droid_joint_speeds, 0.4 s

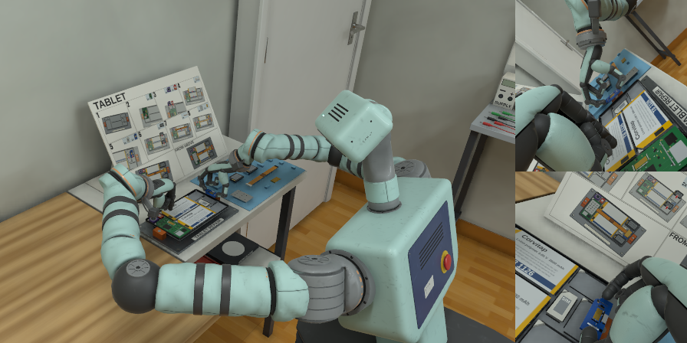R joints 84 50 -49 108 78 -91 104, 618 -54 24, -1 33 -94, 100 0 -1, 23, tips 14 15 91, 14 62 92, 5 38 53. L joints 92 66 -60 87 -66 66 106, 614 112 69, 3 -32 -95, -8 94 -32, 0, tips 18 -37 67, 15 -40 104, 5 -37 62. Torso joints 82. Base. Camera -104 866 814, 46 -73 -52, -81 -58 10

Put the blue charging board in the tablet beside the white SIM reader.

[0.00, -0.08, -0.04, -0.03, -0.07, -0.01, 0.04, 0.76, -0.002, -0.005, 0.000, -0.002, 0.005, 0.000, 0.000, -0.003, 0.009, 0.00, 0.00, 0.00, 0.00, 0.00, 0.00, 0.00, 1.00, 0.000, 0.000, 0.000, 0.000, 0.000, 0.000, 0.000, 0.000, 0.000, 0.000, 0.000, 0.000, 0.000]
